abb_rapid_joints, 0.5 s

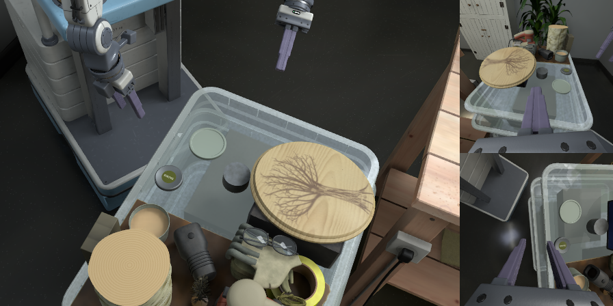R joints 18 21 141 36 23 16, 554 -217 888, 6 22 -97, 92 36 13, 44. L joints 27 41 143 105 64 1, 647 134 917, 57 -68 -46, -73 -67 9, 0. Torso joints 697. Camera 1211 -491 1807, -40 36 -84, 57 82 8
T_ROB_R: MoveAbsJ [18.1,20.8,141.3,35.6,22.6,16.2], vmax, fine, tool0;
T_ROB_R: g_MoveTo 44.0;
T_ROB_L: MoveAbsJ [26.7,41.1,143.3,105.3,63.8,1.2], vmax, fine, tool0;
T_ROB_L: g_MoveTo 0.0;
Set_torso [697.2];

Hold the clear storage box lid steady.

T_ROB_R: MoveAbsJ [7.6,28.3,144.3,94.0,16.7,5.2], vmax, fine, tool0;
T_ROB_L: MoveAbsJ [0.3,43.0,135.2,128.0,50.6,5.4], vmax, fine, tool0;
T_ROB_L: g_MoveTo 0.2;
